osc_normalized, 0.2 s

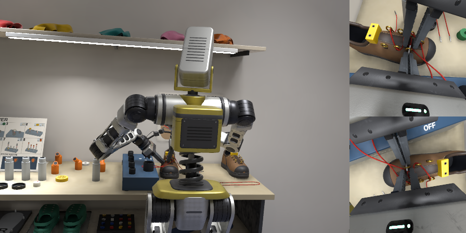R 455 23 99, 19 22 -96, 98 -10 17, 13. L 461 58 81, 4 -73 -69, -98 11 -18, 2. Base. Camera -1253 268 554, 98 -15 -13, -15 -99 6

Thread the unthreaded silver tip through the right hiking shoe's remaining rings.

[-0.002, 0.006, 0.038, 0.000, 0.000, 0.000, 0.76, 0.014, 0.069, -0.037, 0.000, 0.000, 0.000, 1.00, 0.000, 0.000, 0.000]
